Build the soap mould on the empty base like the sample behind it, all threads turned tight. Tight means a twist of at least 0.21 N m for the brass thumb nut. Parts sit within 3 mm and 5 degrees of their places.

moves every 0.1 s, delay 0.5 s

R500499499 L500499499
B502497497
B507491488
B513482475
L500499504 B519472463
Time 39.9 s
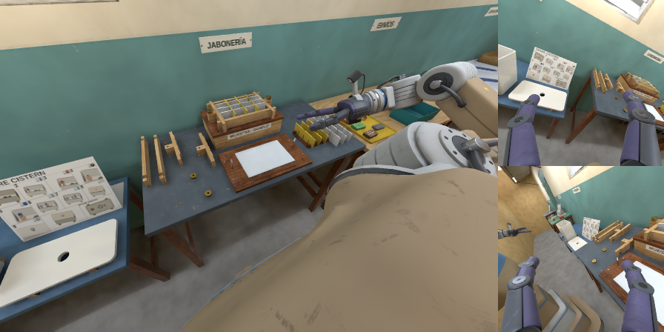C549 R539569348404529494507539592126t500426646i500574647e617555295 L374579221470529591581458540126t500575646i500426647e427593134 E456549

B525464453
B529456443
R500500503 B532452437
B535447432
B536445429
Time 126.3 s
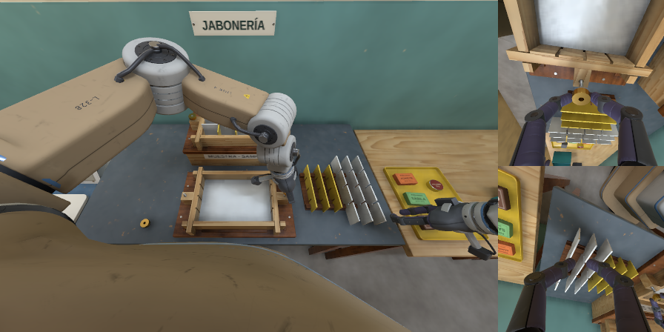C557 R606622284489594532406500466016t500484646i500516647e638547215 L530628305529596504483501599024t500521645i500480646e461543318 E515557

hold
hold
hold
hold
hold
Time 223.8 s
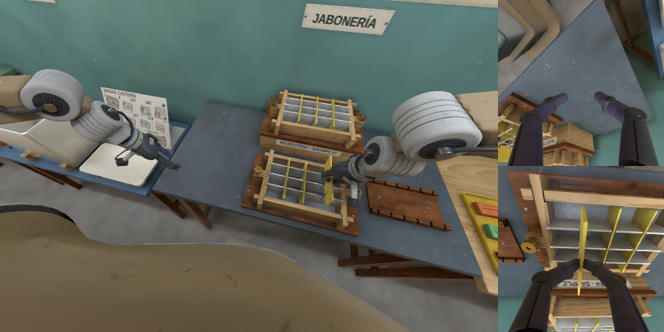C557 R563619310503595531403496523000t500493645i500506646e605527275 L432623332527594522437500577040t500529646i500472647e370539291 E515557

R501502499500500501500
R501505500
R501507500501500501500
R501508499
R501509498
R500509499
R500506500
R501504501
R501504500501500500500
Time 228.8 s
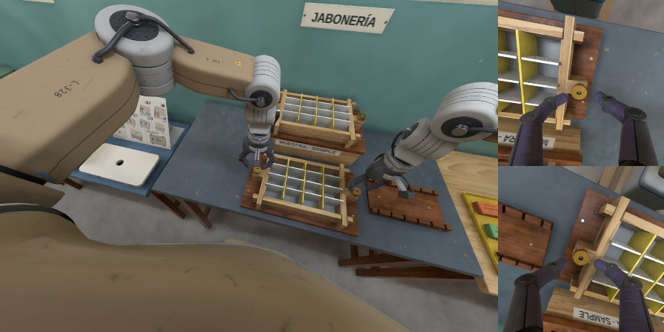C557 R589627306500600500400500493040t500471646i500528646e615529267 L506627328500600499400500506040t500529646i500472647e457535319 E515557

hold
R497498500
hold
hold
hold
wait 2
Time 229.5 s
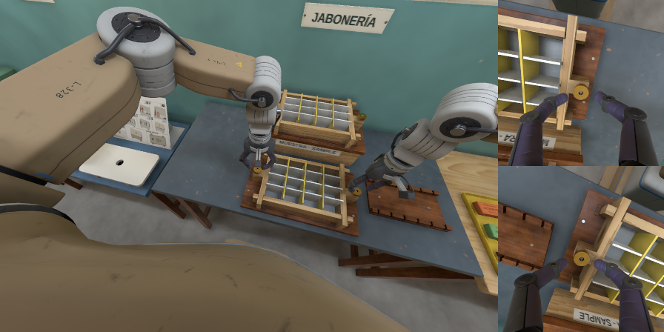C557 R589627306500600500400500494040t500471646i500528646e615529267 L506627328501600500400501505040t500529646i500472647e457535319 E515557

hold
R499503499 L499503499
R499507499 L499507499
R499509499 L499510499
R499509499 L499510500
R498508499 L499508499
R498505499500496500500 L498506499501499501500
R499502499500477500500 L498503499501492501500
R499500499500457500500e495493504 L499500499500485500500
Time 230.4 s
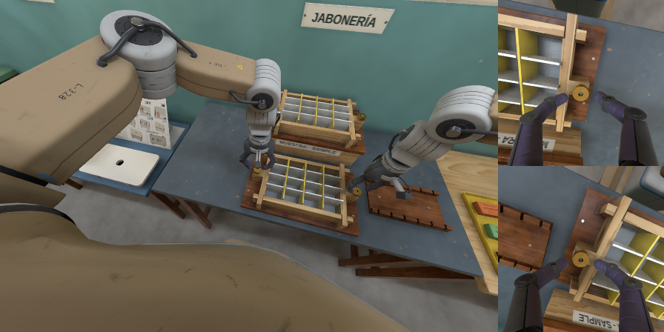C557 R589629306500600500400500494040t500471646i500528646e615531268 L506629328500600499400500505040t500529646i500472647e458537319 E515557

R499498499500447500500 L499499499500482499500
R498498499501445500500e497498502 L498499499500481499500
R499499498501446500500e500504500 L498499499500481500500e501502499
R499498499500446500500 L499498499500481500500e503498499
R499498499500445499500e498500502 L499498499500481500500
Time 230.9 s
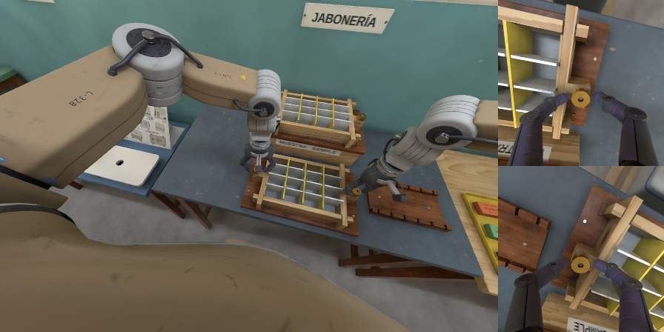C557 R589633306500600500404500471040t500471646i500528646e613532269 L506633328499600500400499497040t500529646i500472647e459540319 E515557

R499498499501446500500 L498499499500482500500
R499498499500446500500e499502501 L498499499500482500500e502500499
R499498499500445500500e499503502 L499498499500482500500e503495499
R499499499500445500500 L499498499500481500500
R499499499500446500500e498502502 L499499498500481500500
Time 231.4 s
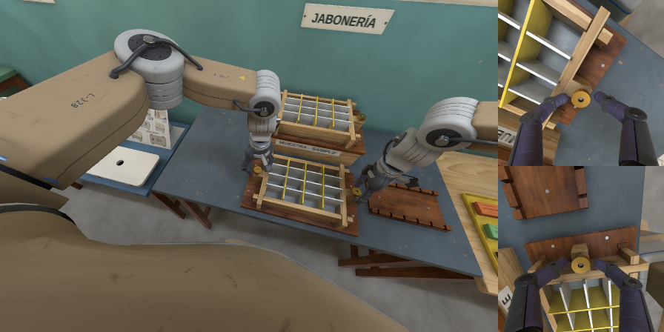C557 R589634306500600500475500403040t500471646i500528646e613531269 L506633329500600500407500462040t500529646i500472647e458541319 E515557

R498498500501445500500 L498499499500482500500
R499498499501445500500e500502500 L498499499501482500500
R499498499500446500500 L498499499501482500500
R499498499500446500500t500504500i500495500 L498499499500481500500t500495500i500506500
R498498499500445500500 L499498499500481499500
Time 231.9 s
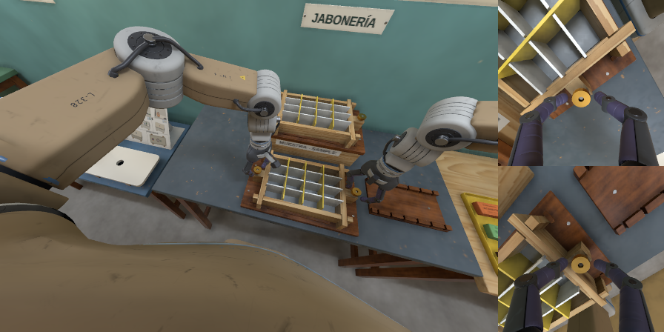C557 R589634306500600500569500427040t500471646i500528646e613531269 L506633329500600500426499433040t500529646i500472647e459541319 E515557

R498499498500449500500t500504500i500495500 L499498499500483499500t500495500i500506500e501500500
R499498499500468500500t500504500i500495500 L498499499500490500500i500502500
Rt500504500 Lt500493498i500510497
R499499499500498500500t500501500i500497499 Lt500497500i500503500
Rt500509497i500485495 L499499498500500500500t500494498i500509497
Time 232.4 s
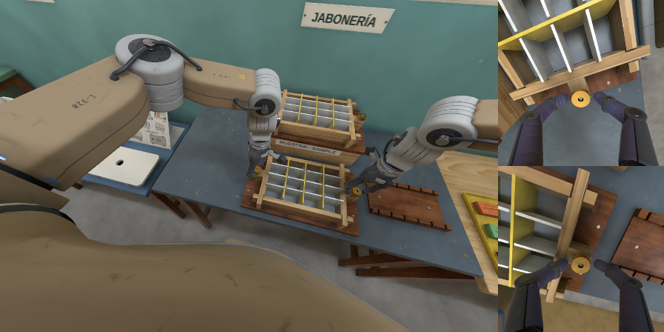C557 R589633306500600500598500521035t500474646i500526646e612529270 L506633329500600500454500411035t500526646i500475647e458543319 E515557

Rt500516494i500474489 Lt500490496i500516494
R498500499500504500500t500518493i500473488 L499500498500503500500t500489496i500517493
R498500499500523500500t500518493 L499499499500523500500t500490497i500516495
R498499499500543500500t500517494i500475490 L499499499500544500500t500491497i500515495
R499499499500553500500t500515494i500476490 L499499499500553500500
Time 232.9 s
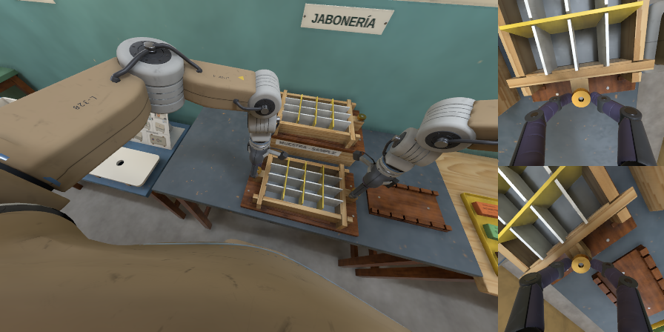C557 R589634306500600500582500557027t500478646i500521646e611528270 L506634329500600500465500406025t500521646i500480647e458543319 E515557

R499499499500556499500t500514495i500477491 L498499498500555500500i500514495
R499499499500556499500i500478491 L498499499500555499500t500492497e503487499
R499499499500555500500t500513496i500479492 L498499499500555500500i500513496
R499499499500556500500 L499499499500556500500
R499499499500555499500 L499499498500555500500
